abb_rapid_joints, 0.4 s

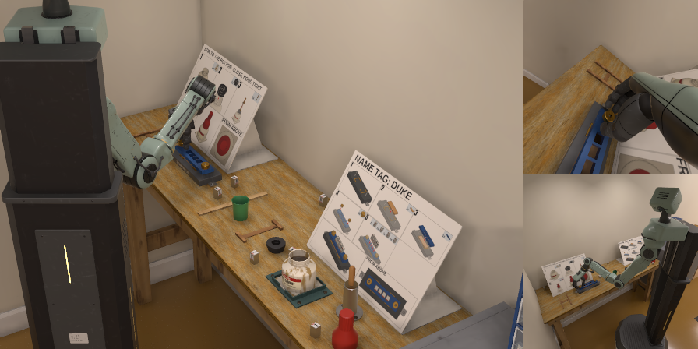R joints 32 24 92 32 -95 -53, 623 -198 60, 0 0 -100, 87 50 0, 33, tips 19 30 148, 31 82 150, 8 82 150, -14 49 75. Torso joints 595. Base. Camera -1758 -462 1366, 86 0 -52, 0 -100 0
MoveAbsJ [31.8,24.2,91.7,32.2,-95.2,-52.9], vmax, fine, tool0;
g_MoveTo 33.0;
Set_thumb [19.4,30.1,148.3];
Set_index [30.6,82.2,149.9];
Set_middle [7.6,82.0,149.6];
Set_ring [-13.6,49.5,75.3];
Set_torso [595.2];
Set_base [0.0,0.0,0.0];

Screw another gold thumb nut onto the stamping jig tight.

MoveAbsJ [30.7,22.2,93.3,35.5,-91.4,-52.2], vmax, fine, tool0;
g_MoveTo 31.3;
Set_thumb [19.8,30.4,148.4];
Set_index [30.8,81.7,150.0];
Set_middle [7.7,81.6,149.6];
Set_ring [-13.6,48.5,79.3];
